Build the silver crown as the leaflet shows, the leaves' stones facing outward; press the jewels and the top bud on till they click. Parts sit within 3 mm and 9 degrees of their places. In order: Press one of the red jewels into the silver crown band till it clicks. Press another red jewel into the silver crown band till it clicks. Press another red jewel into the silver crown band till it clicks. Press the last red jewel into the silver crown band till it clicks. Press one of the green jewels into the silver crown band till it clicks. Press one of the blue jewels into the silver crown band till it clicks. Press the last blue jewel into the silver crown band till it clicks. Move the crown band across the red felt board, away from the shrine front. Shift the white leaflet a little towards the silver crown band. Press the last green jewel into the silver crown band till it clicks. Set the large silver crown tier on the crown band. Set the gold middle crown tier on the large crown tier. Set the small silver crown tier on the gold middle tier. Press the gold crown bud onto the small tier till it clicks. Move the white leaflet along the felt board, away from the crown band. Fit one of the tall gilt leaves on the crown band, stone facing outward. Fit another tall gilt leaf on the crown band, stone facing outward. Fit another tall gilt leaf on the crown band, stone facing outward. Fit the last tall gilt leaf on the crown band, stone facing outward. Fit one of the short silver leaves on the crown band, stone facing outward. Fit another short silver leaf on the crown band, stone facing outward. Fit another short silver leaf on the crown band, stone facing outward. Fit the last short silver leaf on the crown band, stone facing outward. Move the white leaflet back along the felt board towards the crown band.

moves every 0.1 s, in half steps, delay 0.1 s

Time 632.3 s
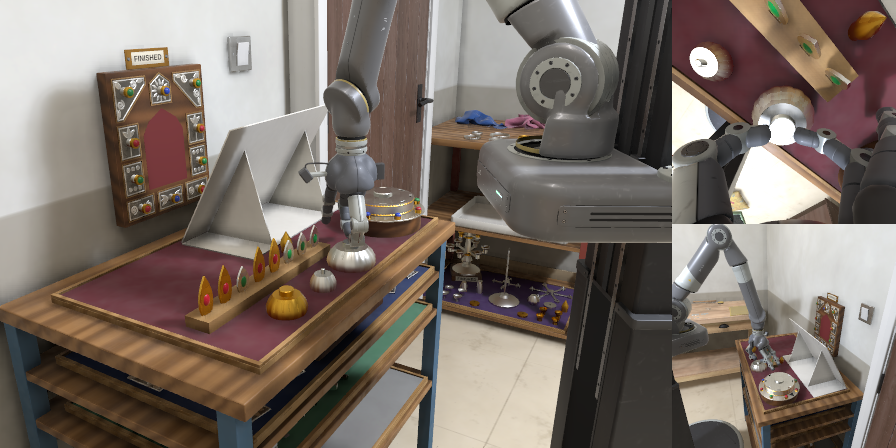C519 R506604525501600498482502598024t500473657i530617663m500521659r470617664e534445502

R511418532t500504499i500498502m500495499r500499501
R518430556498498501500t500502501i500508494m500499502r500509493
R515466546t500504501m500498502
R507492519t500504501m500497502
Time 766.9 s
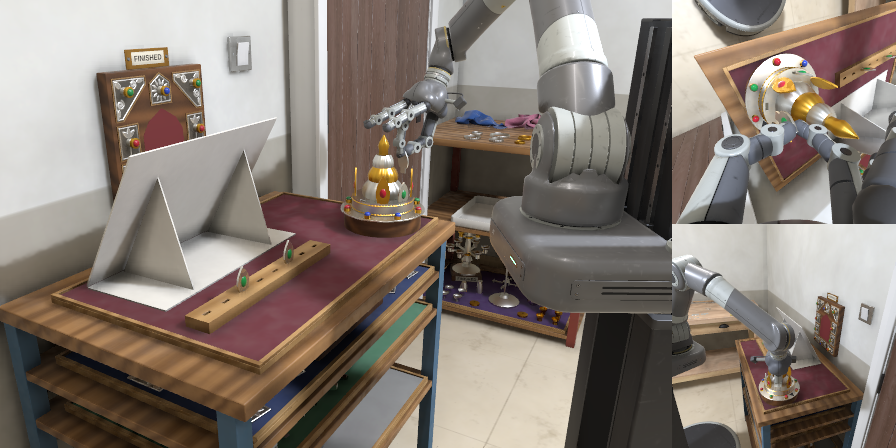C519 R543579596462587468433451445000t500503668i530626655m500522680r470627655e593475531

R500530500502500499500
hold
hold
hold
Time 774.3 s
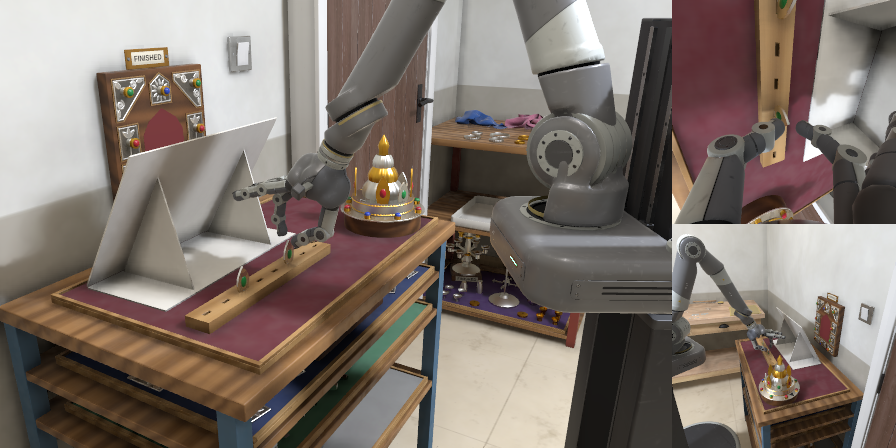C519 R479600514459588523423453544014t500489675i530626655m500526678r470627655e562456489

R500518500
R500514500
R500510500
R500508500
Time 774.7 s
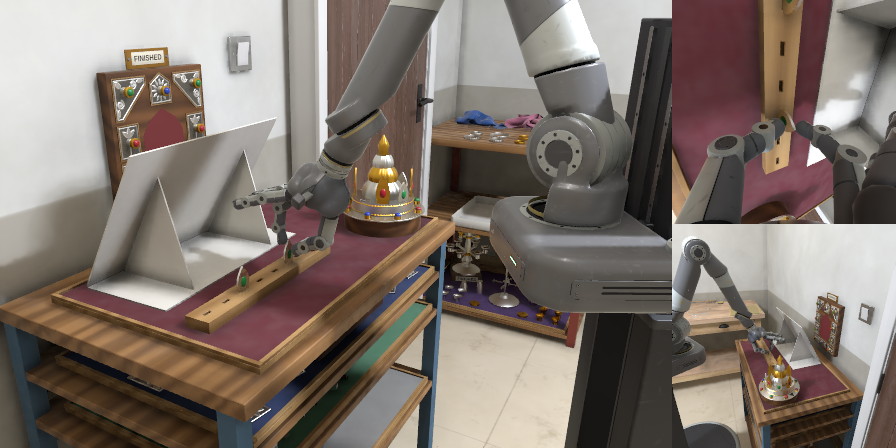C519 R479604514459588523423453544014t500489675i530626655m500526678r470627655e559458492

hold
hold
hold
Rt500511494m500491500
Rt500515491
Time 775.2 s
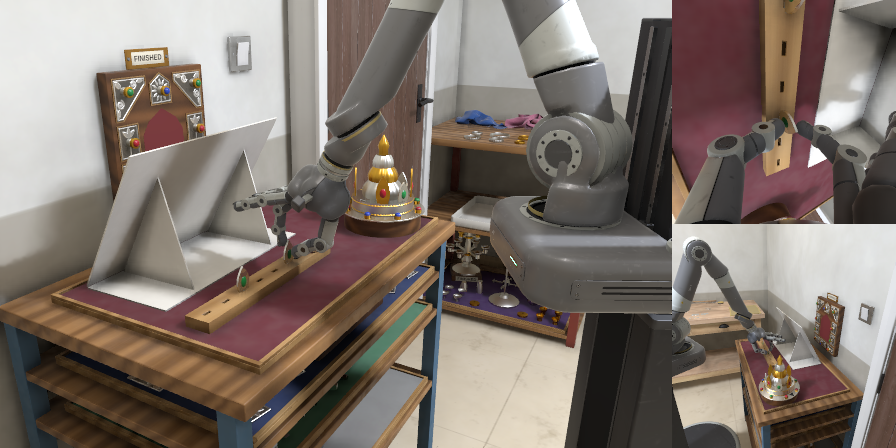C519 R479604514459588523423453544014t500489675i530626655m500526678r470627655e558459493

Rm500492500
Rt500509494m500495500
Rt500509494m500490498
Rt500510494m500487497
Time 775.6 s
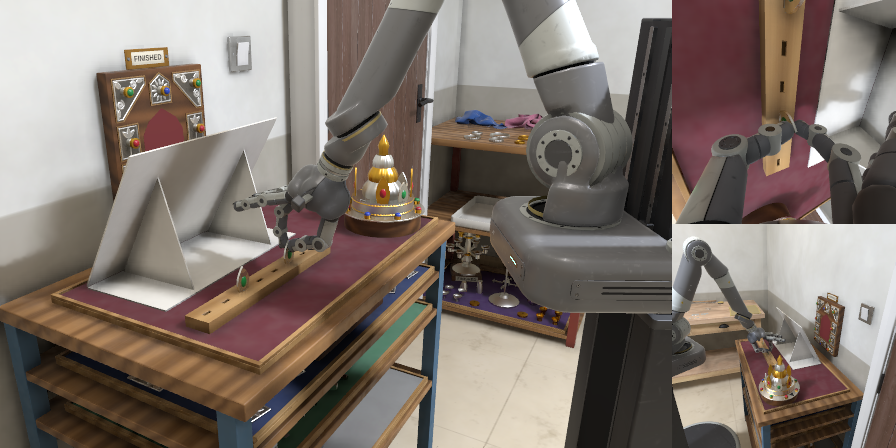C519 R479604514459588523423453544000t500501668i530626655m500522680r470627655e558459493

Rm500485495
Rt500508497m500484494
Rt500506499
Rt500504500
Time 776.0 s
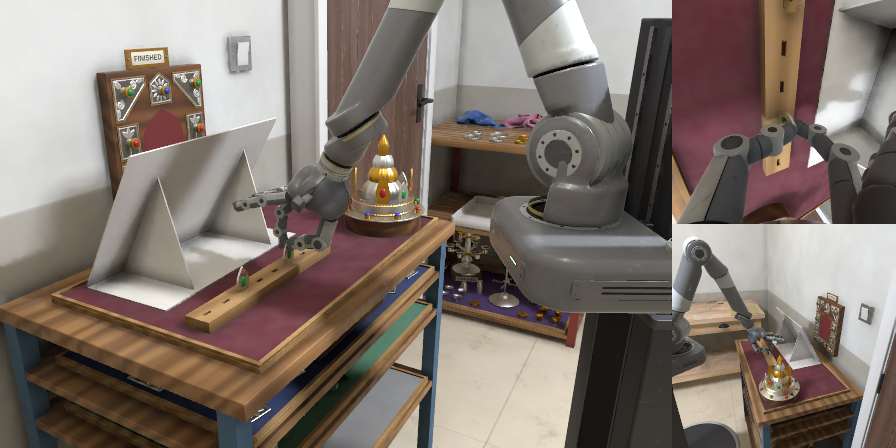C519 R479604514459588523423453544000t500504667i530626655m500521680r470627655e558459493

hold
hold
R500482500
R500462500
R514450507500512500500
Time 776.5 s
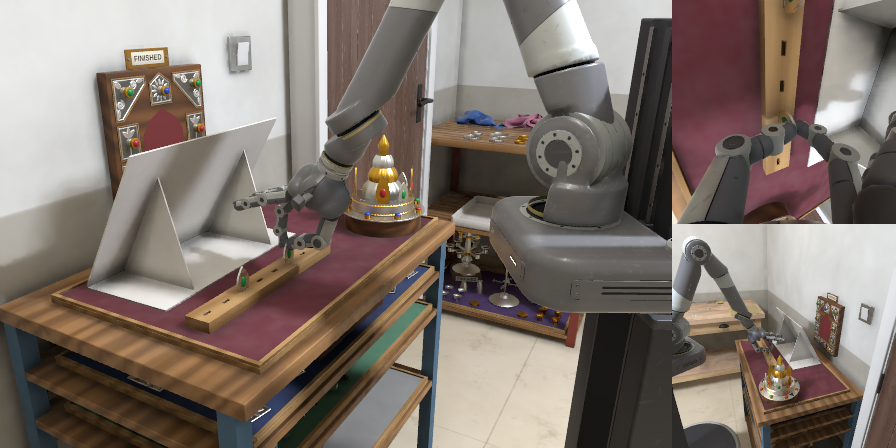C519 R479604514460588523423453544000t500504668i530626655m500522680r470627655e559458491

R532448516500528500500
R546452522500538500500
R566464533500552500500
R580474542500568500500
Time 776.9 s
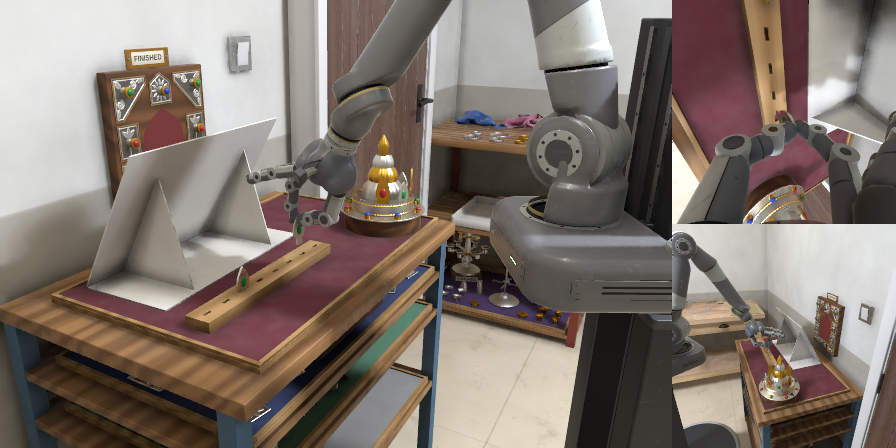C519 R484593516463588529431453554000t500504668i530626655m500522680r470627655e570453481

R585478548502574499500
R582480552501576497500
R570480559501578497500
R552480573502576499500
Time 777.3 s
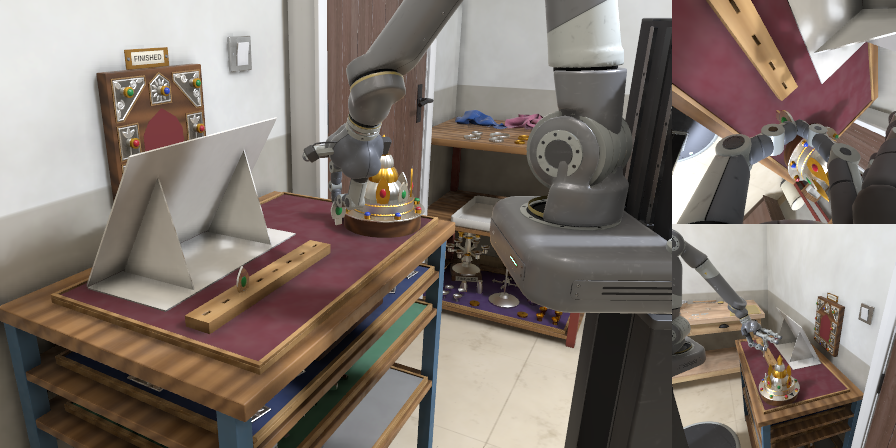C519 R504586528485588545472453584000t500504668i530626655m500522680r470627655e576451474

R530482586502576499500
R513482596501576497500e452520576
R502482606501576497500
R496482608502576499500
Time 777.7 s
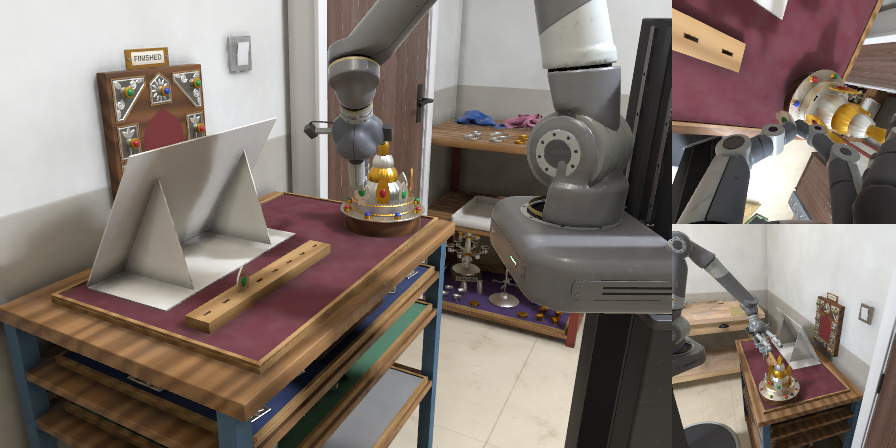C519 R512582545512588546523453585000t500504668i530626655m500522680r470627655e570453484

R495490597504568498500
R498502583503558496500
R498522556502538499500
R500536529502518499500
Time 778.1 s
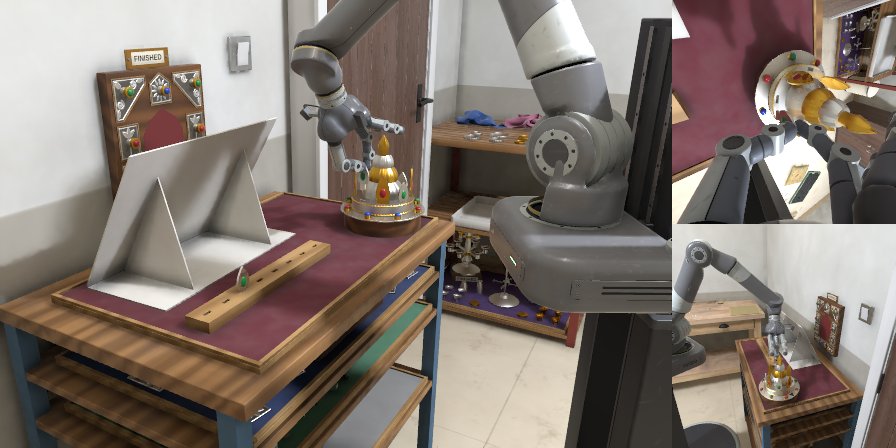C519 R512579565533588535559452565000t500504668i530626655m500522680r470627655e558462502

R502524508
hold
hold
hold
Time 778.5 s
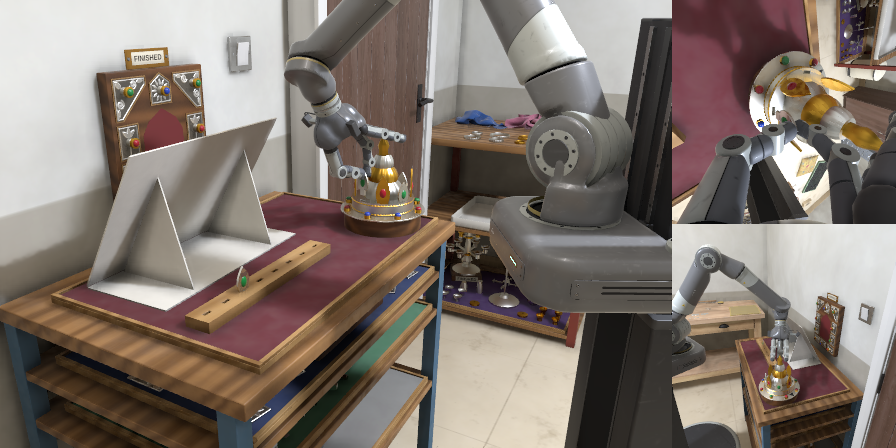C519 R512585570538587531567451556000t500504668i530626655m500522680r470627655e554466506

R498506501
R498514501503498501500
R500514500
R499510498
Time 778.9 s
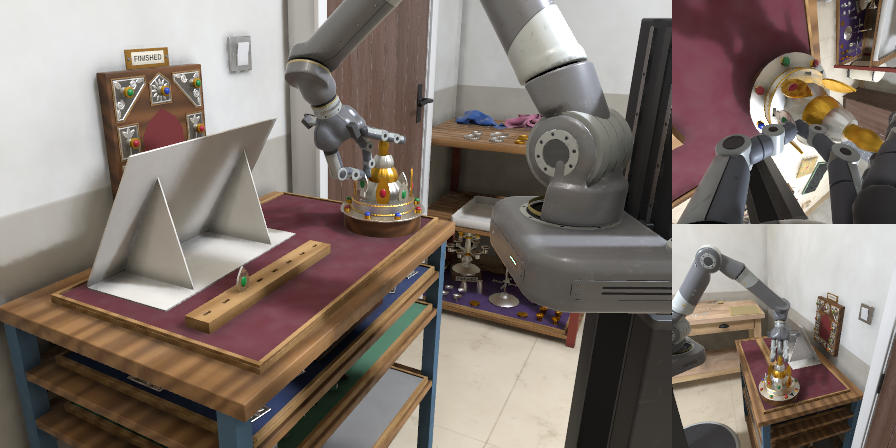C519 R512585570537587531567451556000t500504668i530626655m500522680r470627655e553466507

R499510498
R500512500
R500512500
R500512500
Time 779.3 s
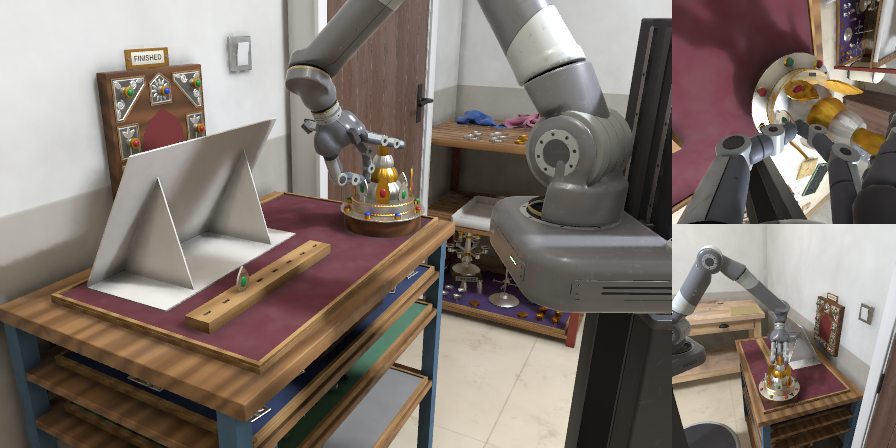C519 R512589570537587532567451556000t500504668i530626655m500522680r470627655e552467507

R500512500e500506509
R500510500e500504509
R500506500e500502504
hold
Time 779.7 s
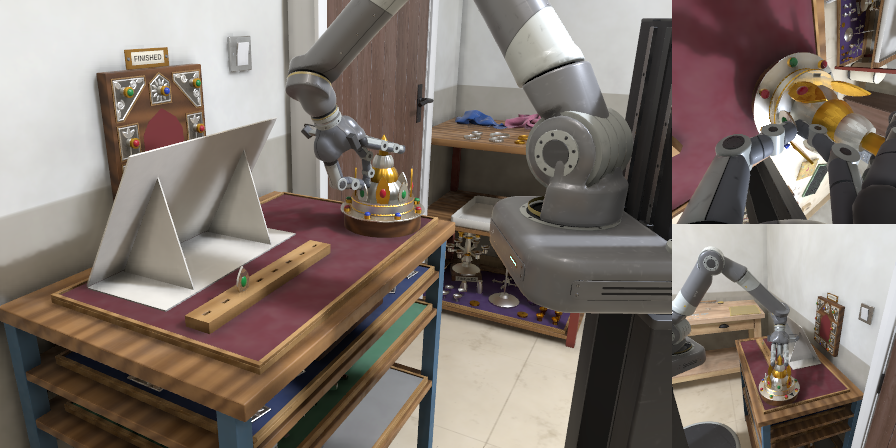C519 R512591570537587532567451556000t500504668i530626655m500522680r470627655e552468509

hold
hold
Rt500486508m500504500
Rt500477511m500505500
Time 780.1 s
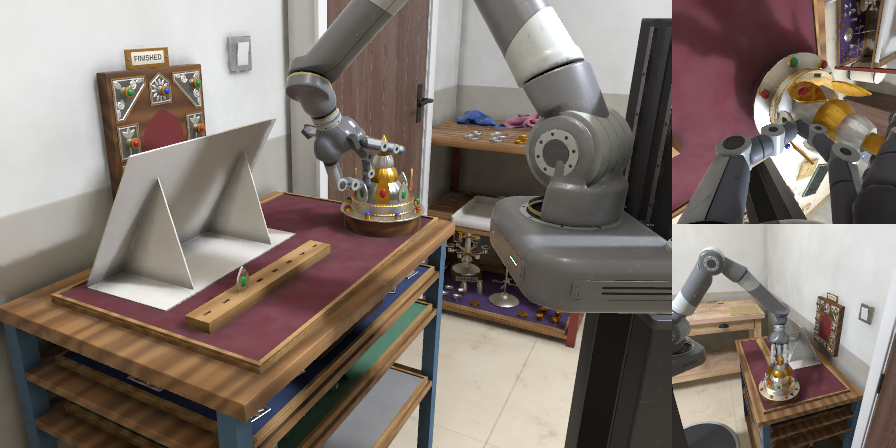C519 R512591570537587532567451556000t500504668i530626655m500522680r470627655e552468509

Rt500472511m500506500
Rt500485505m500504500
Rt500500499m500500499
Rt500508497m500499498
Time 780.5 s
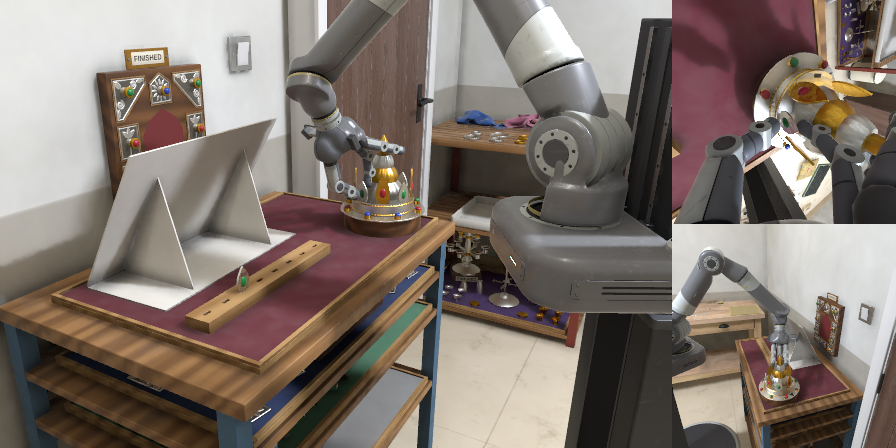C519 R512591570537587532567451556024t500481679i530626655m500528680r470627655e552468509

hold
Rt500505498
hold
hold
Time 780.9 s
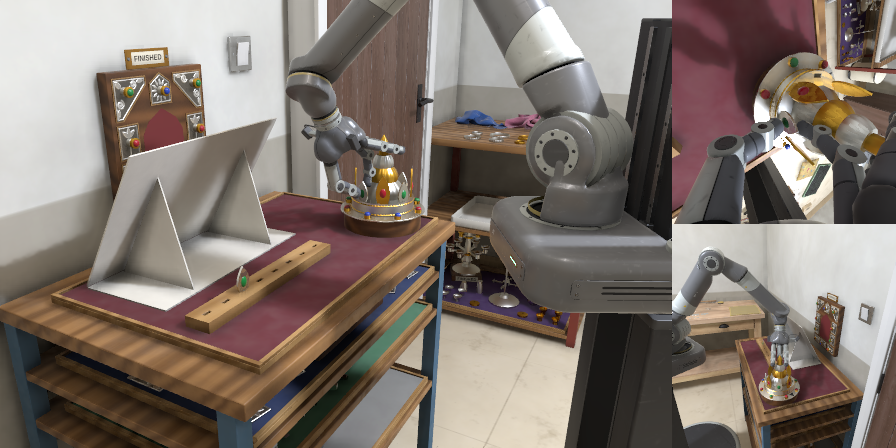C519 R512591570537587532567451556015t500488676i530626655m500527678r470627655e552468509

R500470500t500501499
R498438496500498500500
R489418477500486500500
R476420454500472500500
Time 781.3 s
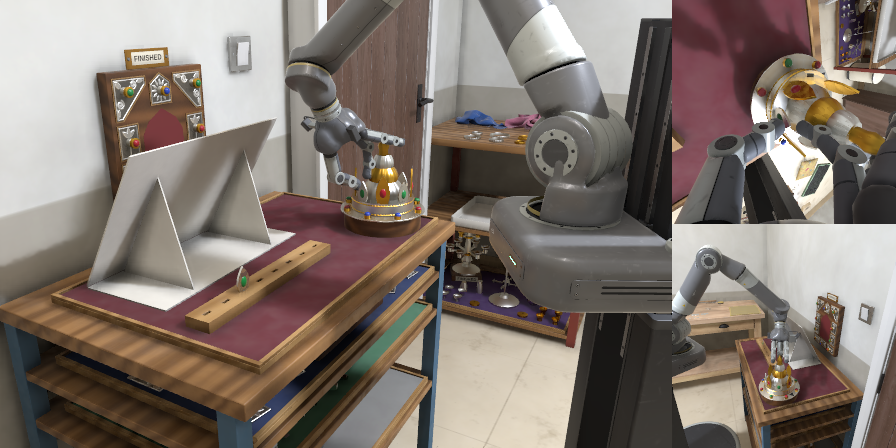C519 R512585570537587532567451556014t500489675i530626655m500527678r470627655e554465506

R459454422500454500500
R446494400499440498500
R439514392499434498500
R439520392498434501500e518484463
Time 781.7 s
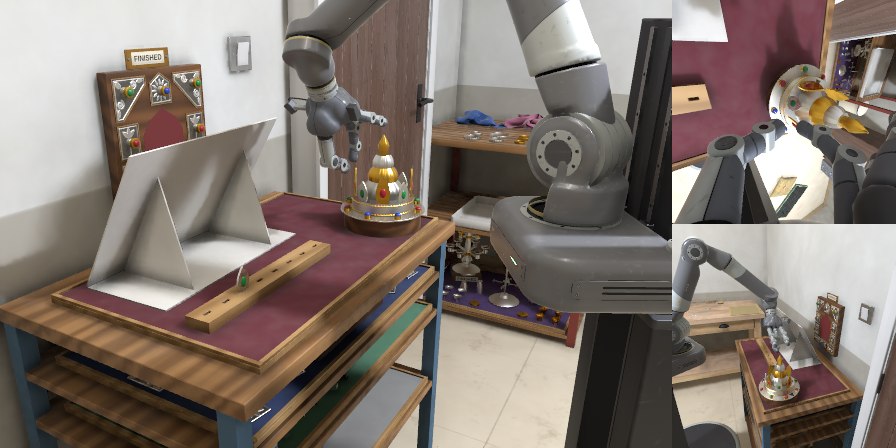C519 R503574554524587543544451575014t500489675i530626655m500527678r470627655e561458492

R442522392498434501500
R443524394498434501500
R440524393498434501500
R440522393498434501500
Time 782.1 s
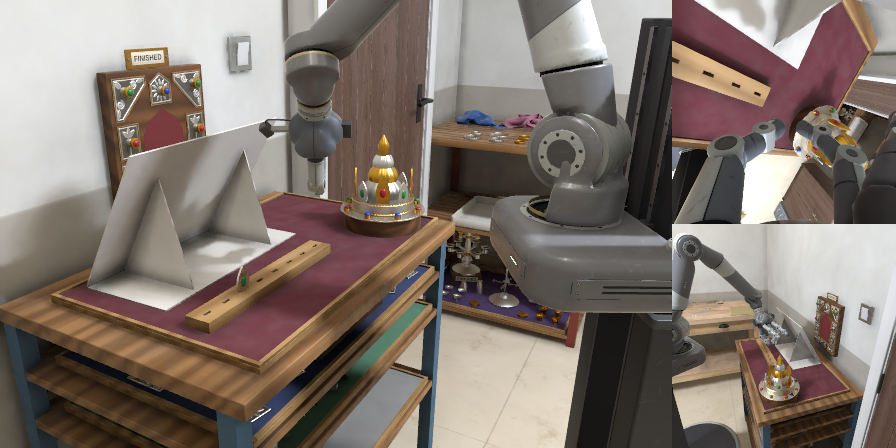C519 R491578533503587549506451587014t500489675i530626655m500527678r470627655e563455484

R439522396497434499500
R439522396496434500500
R439524396496432502500
R441524400498434501500e478508510
